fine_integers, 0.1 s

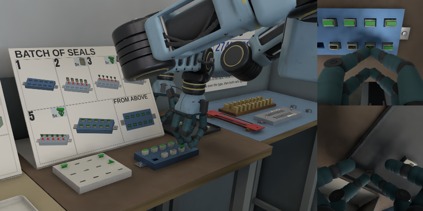R 546 -286 20, -8 19 -98, -91 -40 0, 37, tips 19 -26 111, 19 27 111, -19 8 129, -19 -8 129. L 346 -75 54, 0 0 -100, -29 -96 0, 0, tips 18 7 131, 19 -7 131, -19 -5 130, -19 5 130. Base. Camera 2 727 394, 46 -84 -27, -86 -50 8
54559,-28555,2033,-25289,16483,2594,3688,1857,-2648,11078,1857,2660,11091,-1857,754,12880,-1857,-844,12863,34646,-7534,5436,-31076,4575,-26,0,1849,710,13057,1857,-736,13117,-1857,-531,12985,-1857,503,12997,0,0,0

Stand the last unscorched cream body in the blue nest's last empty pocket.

54548,-28571,1971,-25293,16487,2584,3646,1857,-2616,11060,1857,2607,11021,-1857,-141,12485,-1857,8,12464,34744,-7604,4984,-31077,4575,-31,0,1849,-791,12322,1857,1567,11720,-1857,1531,11805,-1857,-1553,11818,0,-2,-1
